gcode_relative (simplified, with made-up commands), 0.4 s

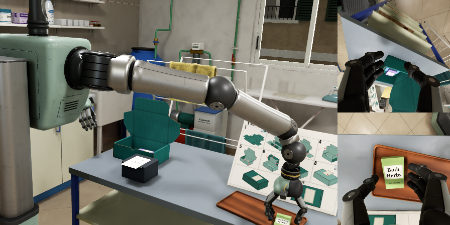R 387 -764 37, 0 0 -100, -5 100 0, 66, tips 0 -44 145, 23 40 146, 0 39 147, -23 39 147. L 543 200 146, 8 -39 -92, 94 34 -7, 45, tips 0 32 145, 23 -31 146, 0 -30 146, -23 -30 147. Base. Camera -708 -869 639, 86 44 -25, 47 -88 5

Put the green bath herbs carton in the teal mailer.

T1 G91 G1 X0.0 Y-0.4 Z-7.9 A0.0 B0.0 C0.0 S62.1
T1 M100 (thumb) 0.0 -6.3 0.1
T1 M100 (index) 0.0 6.0 0.1
T1 M100 (middle) 0.0 5.9 0.1
T1 M100 (ring) 0.0 7.0 0.1
T2 G91 G1 X0.0 Y0.0 Z0.0 A0.0 B0.0 C0.0 S45.4
